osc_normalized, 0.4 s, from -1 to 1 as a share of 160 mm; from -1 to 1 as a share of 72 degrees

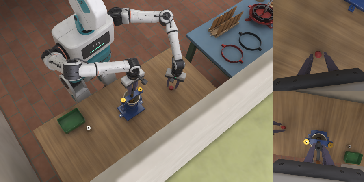R 440 4 251, 0 0 -100, -13 -99 0, 27. L 523 323 36, -1 0 -100, -89 -45 1, 47. Base. Camera 942 -532 1546, -32 37 -87, 70 71 4

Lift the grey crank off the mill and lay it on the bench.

[-0.029, -0.154, 0.264, 0.000, 0.000, 0.000, 1.00, -0.080, -0.283, 0.421, -0.001, -0.004, -0.283, 0.26, 0.000, 0.000, 0.000]
